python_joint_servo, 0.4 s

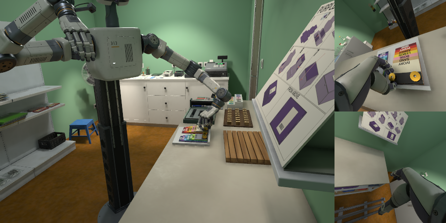R joints 73 73 -37 124 -101 98 -136, 456 -325 525, 0 0 -100, 100 0 0, 96, tips 15 -12 123, 21 106 124, 4 106 125, -13 107 122, -28 104 102. L joints 24 57 -46 76 -81 80 66, 393 372 55, -1 0 -100, 43 90 0, 30, tips 15 -24 125, 24 -70 126, 7 -70 125, -10 -41 66, -21 -39 60. Torso joints 916. Base. Camera 1233 -605 559, -74 60 -29, 64 77 -5
right.servo_j([1.282, 1.266, -0.647, 2.164, -1.768, 1.715, -2.379])
right.gripper.move(0.096)
right.move_thumb(0.015, -0.012, 0.123)
right.move_index(0.021, 0.106, 0.124)
right.move_middle(0.004, 0.106, 0.125)
right.move_ring(-0.013, 0.107, 0.122)
right.move_little(-0.028, 0.104, 0.102)
left.servo_j([0.419, 0.989, -0.807, 1.332, -1.413, 1.404, 1.158])
left.gripper.move(0.030)
left.move_thumb(0.015, -0.024, 0.125)
left.move_index(0.024, -0.070, 0.126)
left.move_middle(0.007, -0.070, 0.125)
left.move_ring(-0.010, -0.041, 0.066)
left.move_little(-0.021, -0.039, 0.060)
torso.move(0.916)
base.move(0.000, 0.000, 0.000)

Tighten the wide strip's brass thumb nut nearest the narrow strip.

right.servo_j([1.283, 1.265, -0.647, 2.166, -1.768, 1.717, -2.377])
left.servo_j([0.408, 0.997, -0.803, 1.341, -1.408, 1.390, 1.152])
left.gripper.move(0.028)
left.move_thumb(0.015, -0.027, 0.125)
left.move_index(0.024, -0.067, 0.126)
left.move_middle(0.007, -0.065, 0.125)
left.move_ring(-0.010, -0.041, 0.065)
